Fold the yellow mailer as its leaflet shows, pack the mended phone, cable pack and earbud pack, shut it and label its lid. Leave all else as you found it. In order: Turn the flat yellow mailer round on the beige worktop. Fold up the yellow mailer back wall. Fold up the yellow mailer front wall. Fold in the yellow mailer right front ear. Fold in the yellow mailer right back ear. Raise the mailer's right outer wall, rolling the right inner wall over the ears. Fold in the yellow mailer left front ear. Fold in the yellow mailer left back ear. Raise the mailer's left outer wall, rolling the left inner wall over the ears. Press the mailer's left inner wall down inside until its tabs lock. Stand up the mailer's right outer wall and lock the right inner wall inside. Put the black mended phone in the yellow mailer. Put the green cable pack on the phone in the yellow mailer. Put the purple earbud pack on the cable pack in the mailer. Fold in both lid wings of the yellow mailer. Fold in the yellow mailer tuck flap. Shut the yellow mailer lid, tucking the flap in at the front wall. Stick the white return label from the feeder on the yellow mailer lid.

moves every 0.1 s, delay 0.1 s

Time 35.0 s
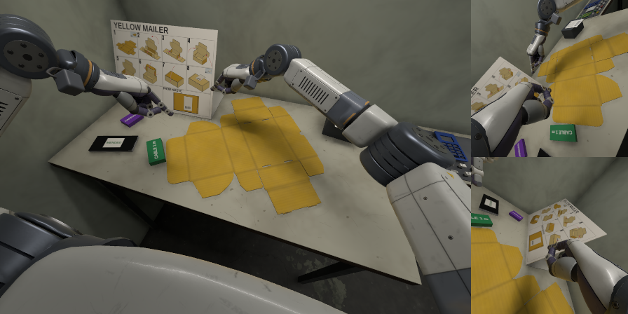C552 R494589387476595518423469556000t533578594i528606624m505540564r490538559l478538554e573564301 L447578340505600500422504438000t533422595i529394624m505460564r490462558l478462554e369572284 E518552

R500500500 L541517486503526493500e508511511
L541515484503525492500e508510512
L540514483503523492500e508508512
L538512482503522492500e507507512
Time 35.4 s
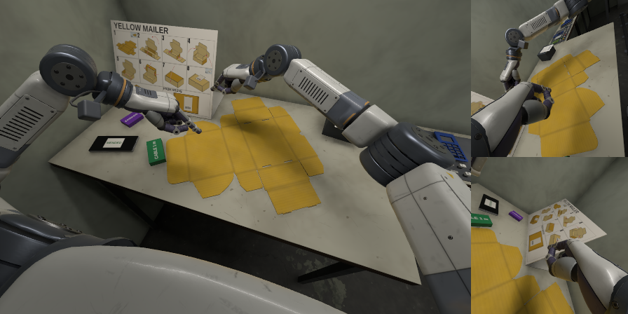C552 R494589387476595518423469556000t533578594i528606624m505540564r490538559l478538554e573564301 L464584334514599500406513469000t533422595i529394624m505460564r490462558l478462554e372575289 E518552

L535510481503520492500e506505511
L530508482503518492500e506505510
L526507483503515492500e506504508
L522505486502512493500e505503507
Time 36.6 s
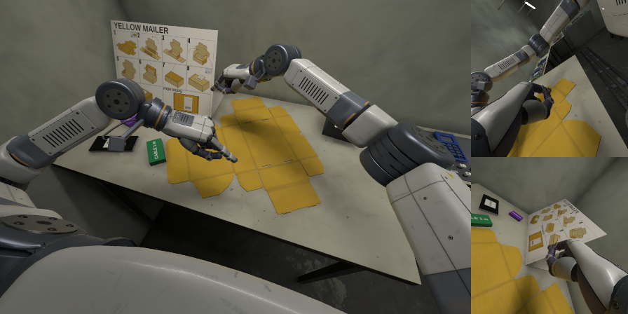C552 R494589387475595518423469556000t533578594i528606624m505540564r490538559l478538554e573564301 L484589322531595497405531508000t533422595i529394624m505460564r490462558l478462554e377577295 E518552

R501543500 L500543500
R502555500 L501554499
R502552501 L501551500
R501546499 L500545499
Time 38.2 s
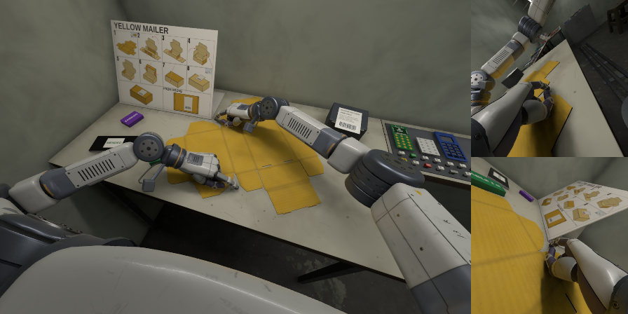C552 R495624387475595519424468557000t533578594i529611620m505540564r490538559l478538554e571578298 L484624322531595497405531507000t533422595i529388620m505460564r490462558l478462554e377588286 E518552

R500503500i500499500 Li500502500
Re500497501 Li500505502
Ri500498502 L500502500i500506502
Ri500497502 Li499507503
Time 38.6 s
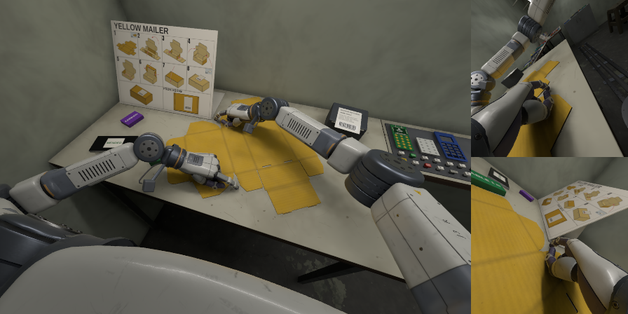C552 R495625387474595519424468557000t533578594i529612619m505540564r490538559l478538554e571578298 L484624322531595497405531507000t532422594i529388620m505460564r490462558l478462554e377589286 E518552

hold
L499502501i500506503
R502501496 L499502506i500504502
R504501492 L499502510
R505501489 L499502513i499504502
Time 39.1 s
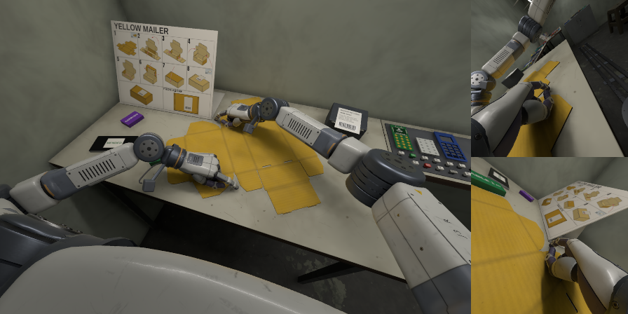C552 R495624386474595519424468557000t533578594i529612620m505540564r490538559l478538554e574578298 L484624323531595497405531507000t532422594i530388620m505460564r490462558l478462554e378589287 E518552

R505501489i500496502 L499501514
R505500489 L498501514
R506500489 L498501512i498506503
R514501488500498499500i500495502 L499501500i497507503
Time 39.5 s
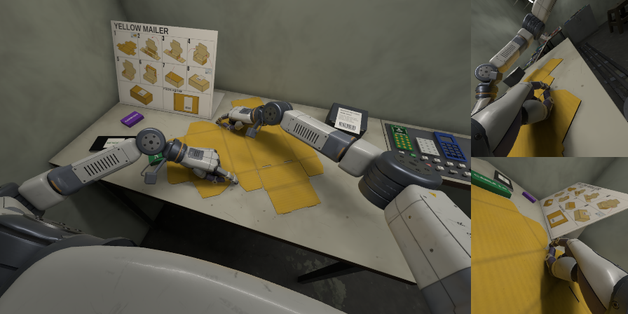C552 R497624381475595519424468557000t533578594i529611621m505540564r490538559l478538554e580577296 L484624327531595497405531507000t532422594i530388620m505460564r490462558l478462554e379591288 E518552

R522501486500496500500 L501501488501500501500
R527501484499495500500 L500502480i498506502
R526501483499496500500i500495502e526501488 L499502477i500506502
R525501481499497499500 L496502476i501506502
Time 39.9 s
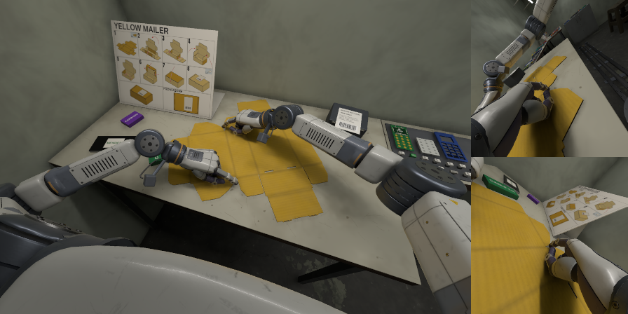C552 R505624375473595518422468553000t533578594i529611621m505540564r490538559l478538554e590579291 L484624323531595498405531507000t532422594i527389621m505460564r490462558l478462554e376588285 E518552

R523501480i500495502 L493502476i502506502e487479492
R522502478i500494502 L490502477e485472492
R521502476500499500500 L488502478i502507502
R521502476i500494502 L484502480
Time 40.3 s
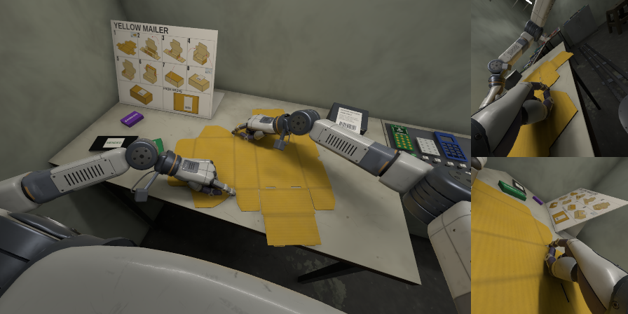C552 R513624368474595517421469552000t533578594i529611621m505540564r490538559l478538554e598578286 L482624315531595498405531507000t532422594i527390621m505460564r490462558l478462554e372581283 E518552

R520502476 L482502482i502507502
R520502481 L483502488e491457500
R520502485 L485502494e494479493
R522502490 L486502501e495495488
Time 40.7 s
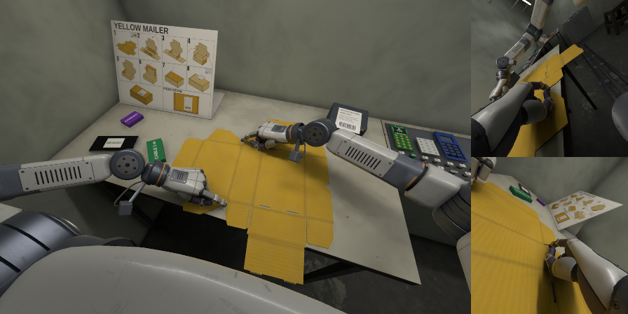C552 R522624358473595518421468552000t533578594i529610621m505540564r490538559l478538554e610578277 L475624308531595498405531507000t532422594i530390621m505460564r490462558l478462554e366563280 E518552

R526502495 L489502509e499499496
R529502500 L493502518i499507503e502496508
R532502505 L495502526i498507503e504499513
R532502507 L496502531e505508512
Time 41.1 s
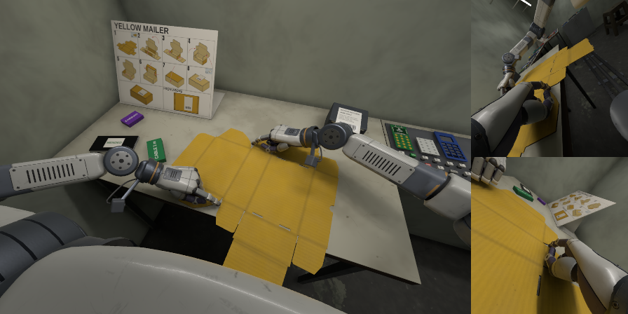C552 R531624356473595518420468551000t533578594i529609621m505540564r490538559l478538554e614578273 L472624311531595498405531508000t532422594i532390621m505460564r490462558l478462554e366563279 E518552

R531503506 L497502532i497507503
R531502504 L498502532i496507502
R531502501 L498502533
R531503498i499496502e510497488 L499502534i495506502
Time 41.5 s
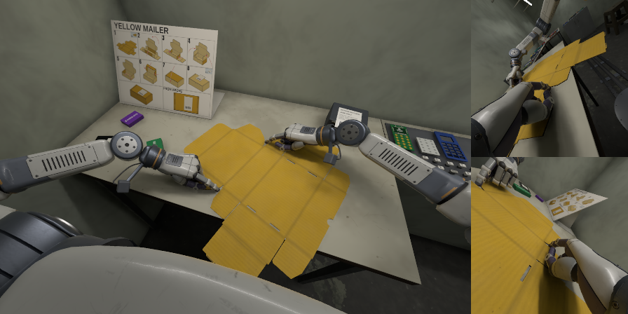C552 R544624357473595517420468551000t533578594i529610621m505540564r490538559l478538554e617579268 L471623322532595497405532508000t532422594i532390621m505460564r490462558l478462554e368570282 E518552

R530503494 L501502534i495506502
R529502491 L502503533
R527502489i499496502 L504503533
R525502487 L506503533
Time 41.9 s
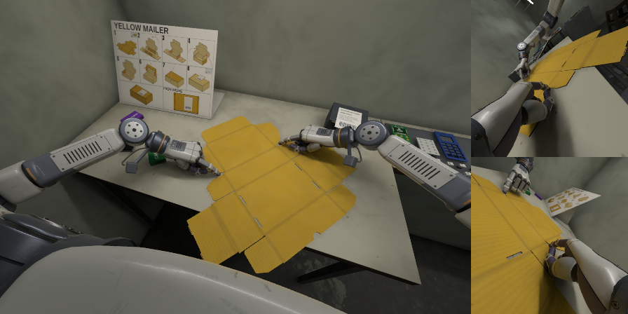C552 R556624354473595517420468551000t533578594i529611621m505540564r490538559l478538554e622579262 L471623335532595497406532508000t532422594i529391622m505460564r490462558l478462554e374582287 E518552

R524502484i500497501 L508503533
R523502482i500496501 L510503532
R521502481i500495501 L512503530
R518502479i500496501 L514503530i498505502
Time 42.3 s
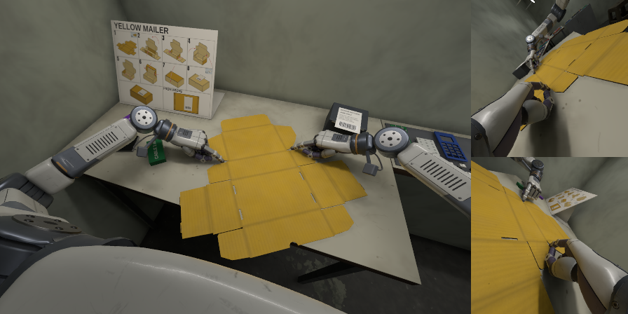C552 R566624347473595518420468551000t533578594i528611621m505540564r490538559l478538554e627578251 L475623349532595497406532508000t532422594i528391622m505460564r490462558l478462554e384592296 E518552

R516502478i500494501 L516503529
R514502477e511492477 L518503528
R512502476i500494502 L519503526
R512501480i500494502 L514502522
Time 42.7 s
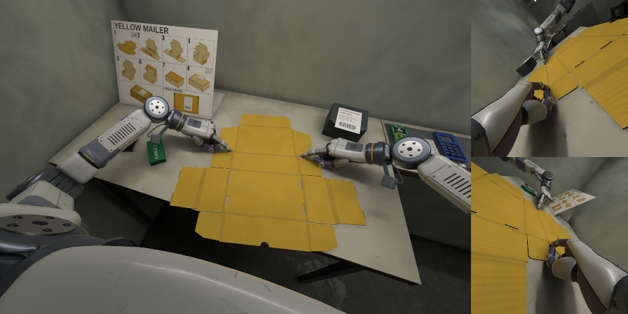C552 R571624339473595518421468552000t533578594i528610621m505540564r490538559l478538554e630577244 L480623359532595497406532508000t532422594i528391622m505460564r490462558l478462554e392596303 E518552

R513500488i501493502 L503501516i498504501
R515497495i501494502 L492498512
R516491498i500495502 L486492509i499503501
R517485499i500498501 L484485508
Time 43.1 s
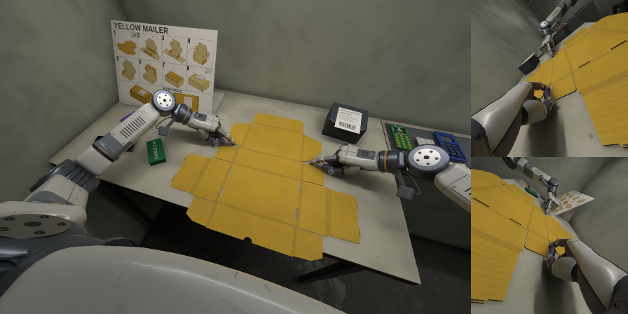C552 R576623333473595517420468551000t533578594i529607622m505540564r490538559l478538554e633575237 L482623365531595497405531508000t532422594i527392622m505460564r490462558l478462554e397596307 E518552

R518479498i500502500 L484478508i501499500
R515481498i500505499 L487480507i502497499
R508489499i500505498 L493489504i502496499
hold
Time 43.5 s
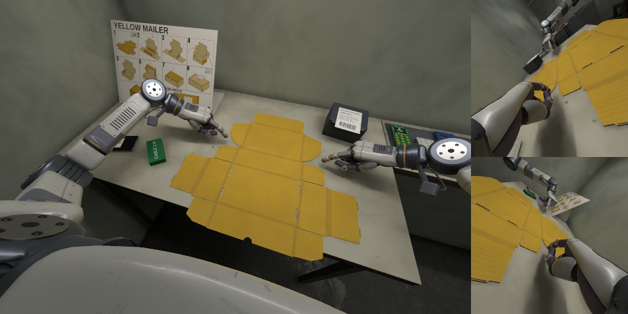C552 R584616332474595517420469551000t533578594i529608622m505540564r490538559l478538554e634572234 L476615368530595498405530507000t532422594i528392622m505460564r490462558l478462554e395592308 E518552

hold
hold
hold
R500501500 L500501500e499497500
Le499496500
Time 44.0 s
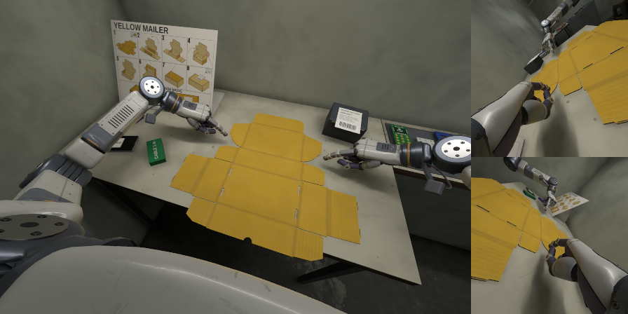C552 R584615332474595517420469551000t533578594i529610621m505540564r490538559l478538554e634571234 L476615368530595498405530507000t532422594i529390622m505460564r490462558l478462554e395592308 E518552

hold
Re500494501 Le500496499
Re499492501 Le501494498
Re499492501 Le501492498
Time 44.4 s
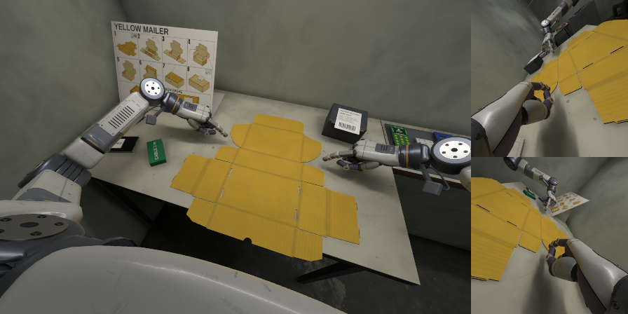C552 R584617332474595517420469551000t533578594i529610621m505540564r490538559l478538554e634571235 L476617368530595498405530507000t532422594i529390622m505460564r490462558l478462554e395592308 E518552

Re498493501 Le502492498
Re498492501 Le502491498
Re498491501 L500501500e502490497
Re498490501 Le502489497
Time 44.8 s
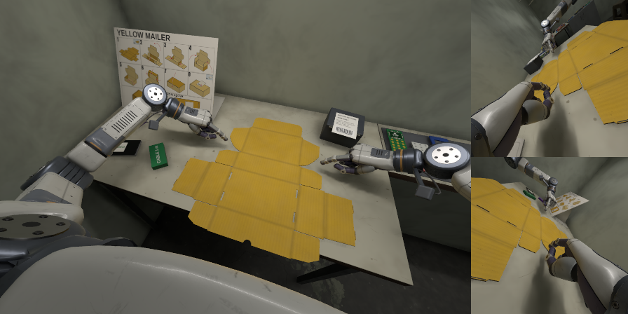C552 R584623332474595517420469551000t533578594i529610621m505540564r490538559l478538554e633574235 L476623368530595498405530507000t532422594i529390622m505460564r490462558l478462554e395594307 E518552

R500501500e497489502 Le503488497
Re497489502 Le503487497
Re497489502 L500501500e504487497
Re496488502 Le504486497
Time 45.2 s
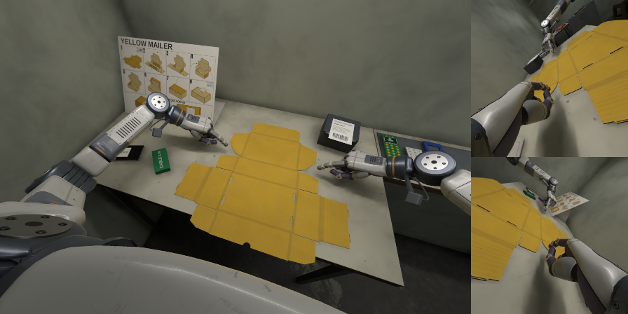C552 R584631332473595517420469551000t533578594i529610621m505540564r490538559l478538554e632577236 L476630368530595498405530507000t532422594i529390622m505460564r490462558l478462554e396596306 E518552

Re496487502 Le505485497
Re496487503 Le505485497
Re495488503 Le505485498
Re495489503 Le505485498
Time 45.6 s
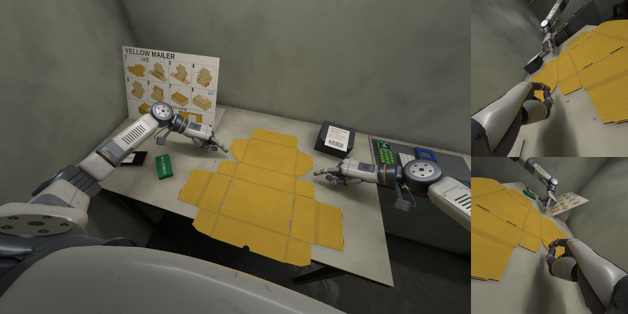C552 R584640332474595517420469551000t533578594i529610621m505540564r490538559l478538554e630581237 L476640368530595498405531507000t532422594i529390622m505460564r490462558l478462554e398599305 E518552

Re495489503 Le506485498
Re494488503 Le507486498
Re494488503 Le507485498
Re494488504 Le507485498
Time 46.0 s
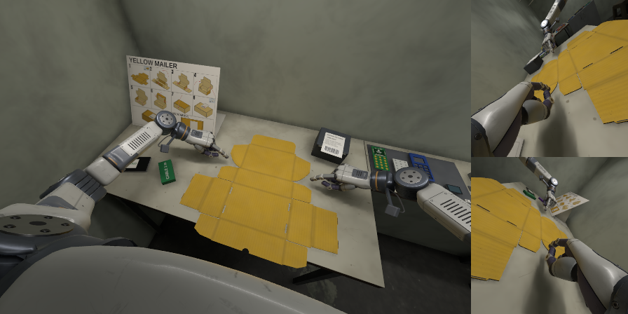C552 R584649331473595517420468551000t533578594i529610621m505540564r490538559l478538554e628585238 L476649368530595498405531507000t532422594i529390622m505460564r490462558l478462554e401602304 E518552

R500500500e494489503 Le507485499
Re493490503 Le507485499
Re493489504 Le508485499
Re493489504 Le509485499
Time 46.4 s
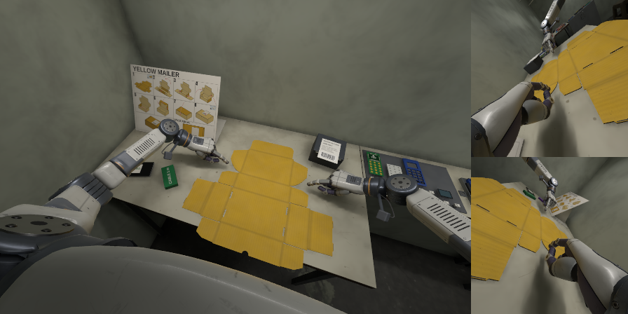C552 R584658332473595517420468551000t533578594i529610621m505540564r490538559l478538554e625590239 L476658368530595498405531507000t532422594i529390622m505460564r490462558l478462554e404605303 E518552

Re492489504 Le509485500
Re492490504 Le509484500
Re492490504 Le509485500
Re493491504 L500499500e508487500
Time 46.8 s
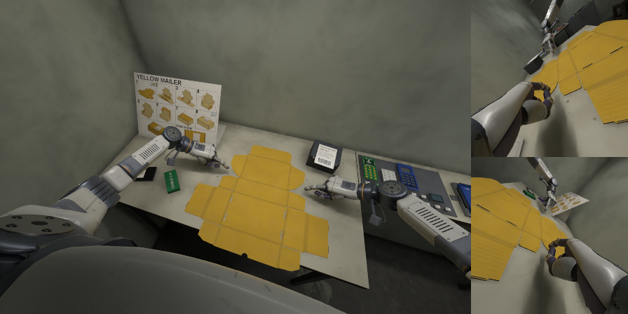C552 R584667332473595517420469551000t533578594i529610621m505540564r490538559l478538554e622594241 L476667368530595498405531507000t532422594i529390622m505460564r490462558l478462554e408608303 E518552

R500499500e494493503 Le507490500
Re495494502 Le505491501
Re496495502 Le505492501
hold
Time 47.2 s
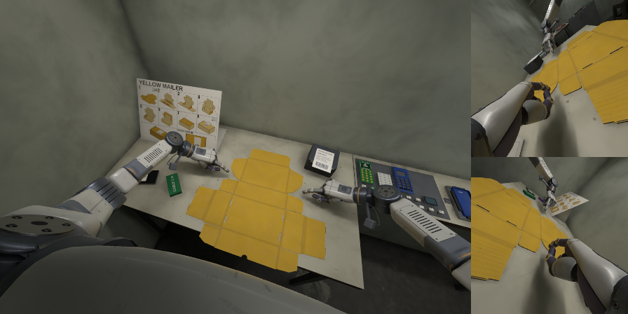C552 R584673332474595517420468551000t533578594i529610621m505540564r490538559l478538554e620598242 L476672368530595498405531507000t532422594i529390622m505460564r490462558l478462554e410610303 E518552

Re498497501 L500499500e503496500
Le502496500
hold
hold
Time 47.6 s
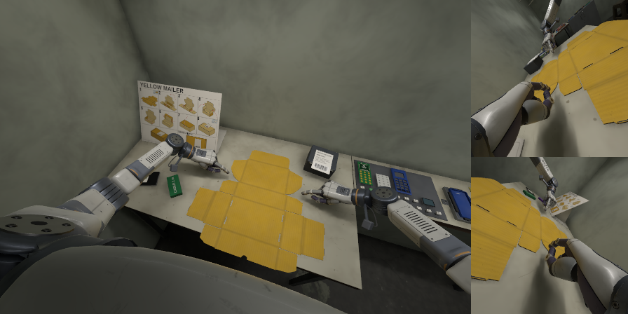C552 R584676332474595517420469551000t533578594i529610621m505540564r490538559l478538554e619599243 L476675368530595498405530507000t532422594i529390622m505460564r490462558l478462554e411611303 E518552

hold
R483497482498501498500 L497501500500499497500
R466495464496502495500 L495502499500498495500
R456493453496502494500 L493503497500498493500
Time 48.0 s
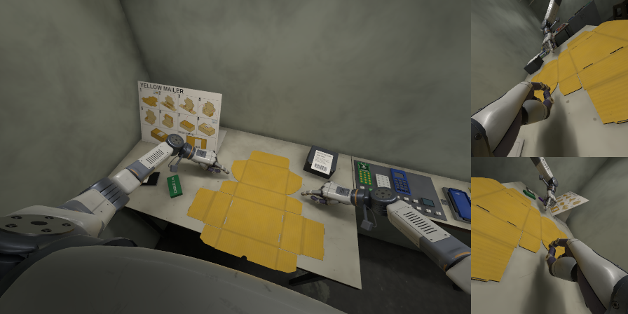C552 R579675327476596515420471553000t533578594i529610621m505540564r490538559l478538554e622597237 L475676368533595498406533506000t532422594i529390622m505460564r490462558l478462554e411612302 E518552

R457492454497502495500e518477483 L493502498500498493500
R460494458497502495500 L494503499500498494500
R465495464496502496500 L496503500500499495500
R467495467496501496500 L496503499500499495500
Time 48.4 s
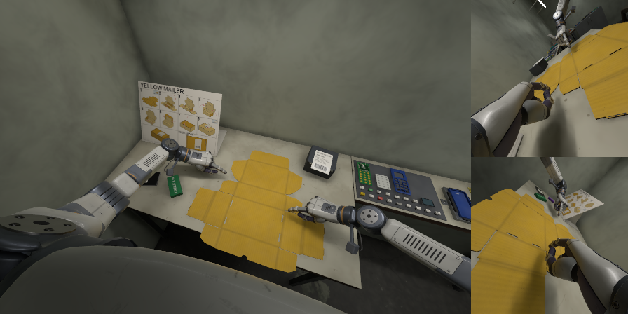C552 R563673309484598512420480556000t533578594i529610621m505540564r490538559l478538554e629588233 L473676368541591499409541504000t532422594i529390622m505460564r490462558l478462554e412613301 E518552

R468495467497501497500e501499493 L496502499500499495500
R469495468497501497500e495516480 L496502498500499496500
R469496466496502496500e491524473 L496501499500498496500
R464495462496502495500e487528472 L495502499500498495500
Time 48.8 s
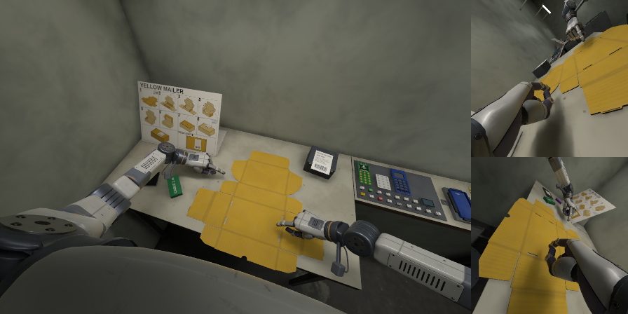C552 R550671296489599507420487558000t533578594i529610621m505540564r490538559l478538554e627592227 L472677367547588500412547503000t532422594i529390622m505460564r490462558l478462554e413614300 E518552

R459495458497502494500 L494503499499498494500
R457495457497503494500 L495504498499498493500
R463498462497503495500 L495503498500498494500
R472508472497502496500 L496502499500499496500
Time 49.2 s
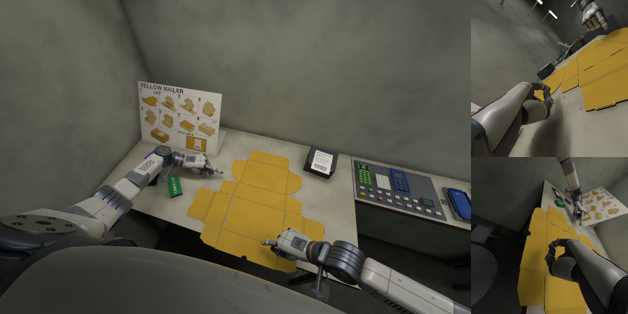C552 R533669278497600502421496561000t533578594i529610621m505540564r490538559l478538554e619604217 L470678367555584500416555500000t532422594i529390622m505460564r490462558l478462554e414616299 E518552

R484518483 L498501500500500498500
R493522493 L500500501500500499500
R499520498
R500515500
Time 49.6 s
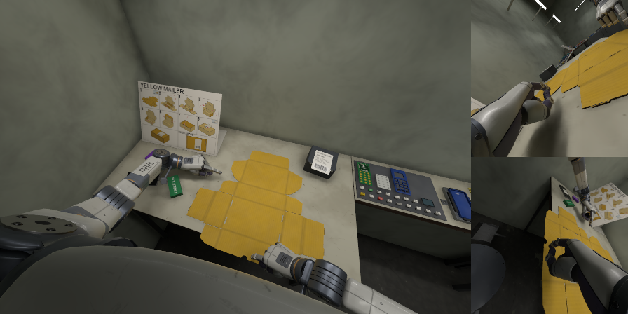C552 R528676272500600500422500562000t533578594i529610621m505540564r490538559l478538554e615609215 L469679367557582501418557499000t532422594i529390622m505460564r490462558l478462554e415616299 E518552

R500510500
R500508500
R501510500i500499501
R501512500
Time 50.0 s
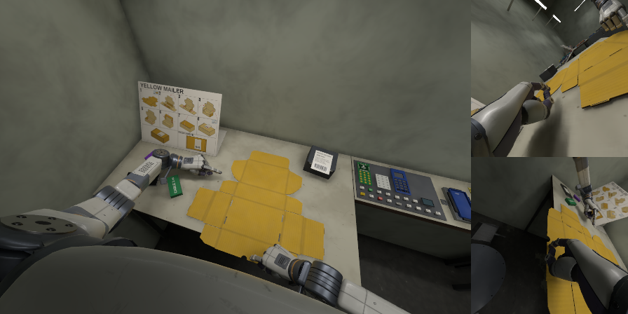C552 R527679273498600501422498562000t533578594i529610621m505540564r490538559l478538554e614609215 L469679367557582501418557499000t532422594i529390622m505460564r490462558l478462554e415616300 E518552

R501512500i500499501 L506501498500502500500
Ri500499501 L517502493500505499500
L527502489500507498500
R501501501 L531502487499508498500
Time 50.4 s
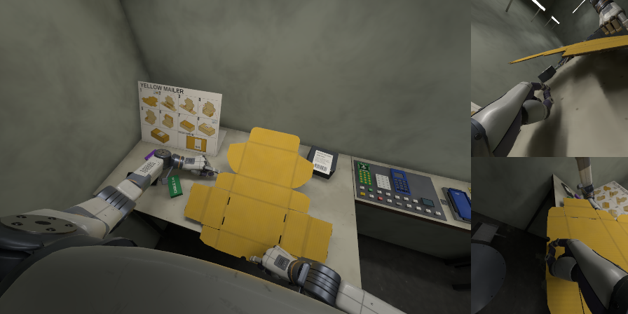C552 R528682272498600501422498562000t533578594i530611621m505540564r490538559l478538554e614610214 L472679365557582499418557502000t532422594i529390622m505460564r490462558l478462554e416616300 E518552

R501501501i498500500 L532502487499508498500
L531502487500508498500
L531502487500508498500
Ri497499500 L531502487500509498500
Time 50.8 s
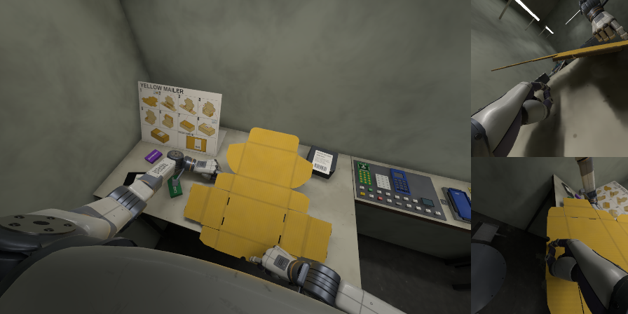C552 R527682272498600501421498562000t533578594i530611621m505540564r490538559l478538554e613610215 L486680359559580492421560512000t532422594i529390622m505460564r490462558l478462554e424619301 E518552

R501500502i497498500 L526502489499507499500
R501497502 L514501495500504499500
R501494502i497497501 L503501499500501500500
R502492502i497497501 Le497498502
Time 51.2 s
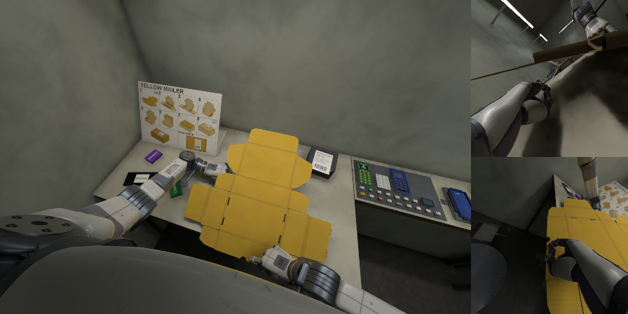C552 R527681272498600500421498562000t533578594i530611621m505540564r490538559l478538554e614610215 L494680355560579486423561518000t532422594i529390622m505460564r490462558l478462554e429619302 E518552

R502492502i497497501
R500491501
R500489500i499498501
R501486500i500500501
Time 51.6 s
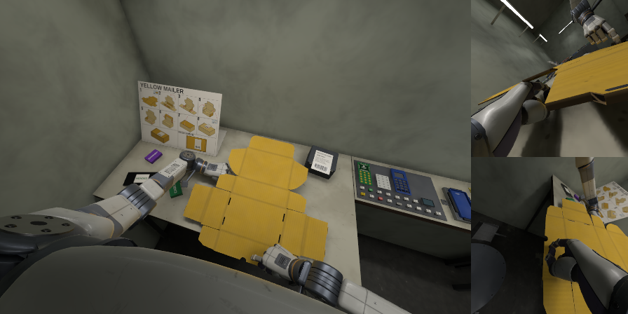C552 R527678272499600500422499562000t533578594i527608622m505540564r490538559l478538554e615609215 L495681355560579486423561518000t532422594i529390622m505460564r490462558l478462554e428619302 E518552

R499483501501501500500i501500500
R497482505502504501500i502502499
R493482511504509504500
R488483519507514507500 Li500500499
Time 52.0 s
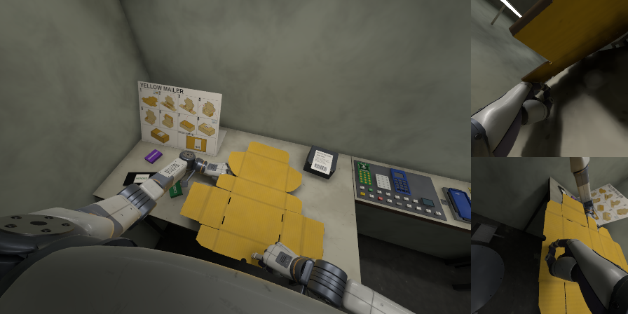C552 R527671274498600502424497565000t533578594i528608622m505540564r490538559l478538554e614609213 L494680355560579486423561518000t532422594i529390622m505460564r490462558l478462554e428619302 E518552

R484484525510518509500
R482485529511521510500
R484488525509518508500
R491493514505510504500
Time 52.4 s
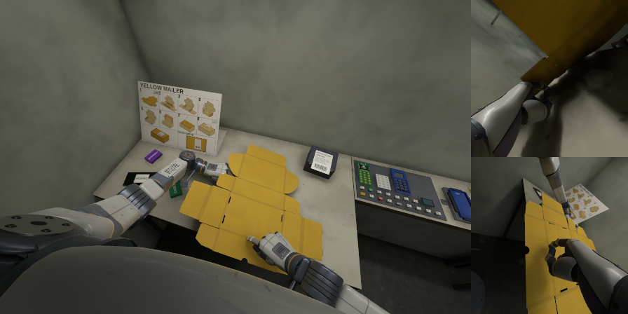C552 R521665283489598515441482579000t533578594i529609621m505540564r490538559l478538554e607615207 L494680355560579486423561518000t532422594i529390621m505460564r490462558l478462554e428619302 E518552

R498498505 Li500501500
R501500501501500500500
Li500501501
Li500501501
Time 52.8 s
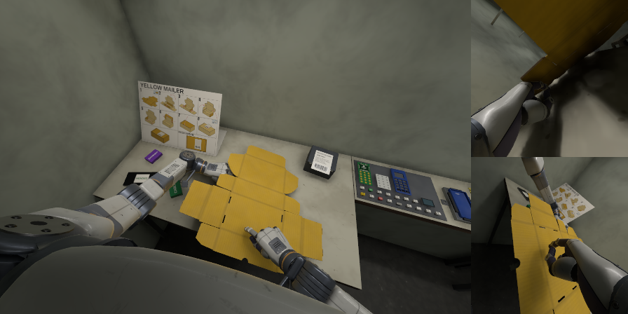C552 R519663287487597520449476583000t533578594i529609621m505540564r490538559l478538554e602618205 L494681355560579486423561518000t532422594i529391621m505460564r490462558l478462554e428619302 E518552

Ri500501500
Rt503502500i500505498m500499504r500499501 Li500499500
Rt514508498i500514493m500502530r500496512l500499504
Rt520515492i499526483m499540560r498515549l498502528
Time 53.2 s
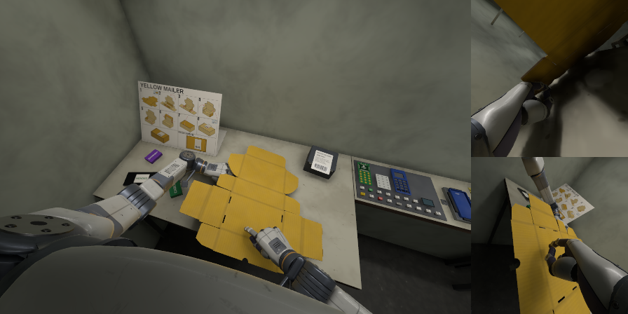C552 R519663287487597521449476583000t533579594i529611621m505540565r490538559l478538554e602619205 L495680355560579486423561518000t532422594i529391622m505460564r490462558l478462554e428619302 E518552

Rt519520484i498526480m499599544r493567559l488532549
Rt512518481i498519484m499606512r493603530l482579532
Rt504513484i499510490m500572483r495589496l483583503
Rt498506493r499545481l489554482
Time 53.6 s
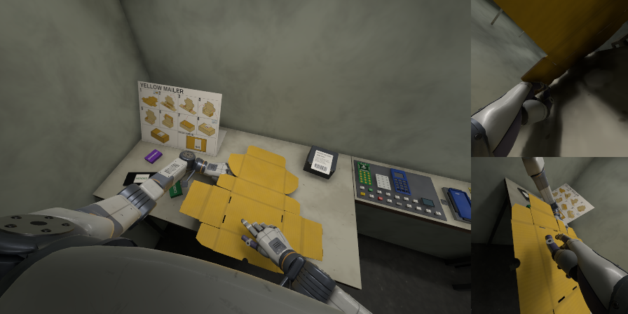C552 R519663287487597520449476583019t557598581i527639601m504624623r484594622l469567604e602618205 L494680355560579486423561518000t532422594i529390621m505460564r490462558l478462554e428619302 E518552

Rt498502498m500510491l499518486
R499501501t499500501m500507493r499508493l500505495
R492505507t500499502r499506494l501502498
R484510513500499500500t500500501r499505495
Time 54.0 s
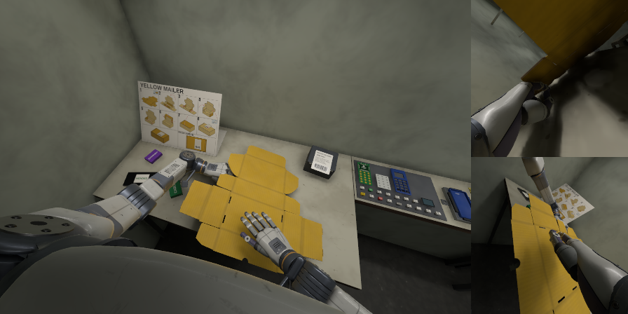C552 R519663287487597520449476583029t555604574i527644597m504652604r483640602l460622586e602619205 L494680355560579486423561518000t532422594i529390621m505460564r490462558l478462554e428619302 E518552

R484514513 L500500500
R489516508500499500500t500501499
R496517503
R499517501t501500499 L500499498
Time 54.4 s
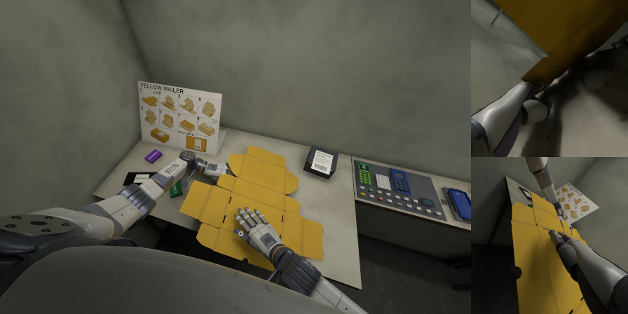C552 R513669292487597520448476582030t556604575i527644597m504654602r482645597l460623585e596623209 L495681355560579486423561518000t532422594i529390621m505460564r490462558l478462554e428619302 E518552

R500517500 L499499497
R500517500 L498500496i500500499
R500517499t499500500 L498500495
R500517499e499501501 L498500494500499500500
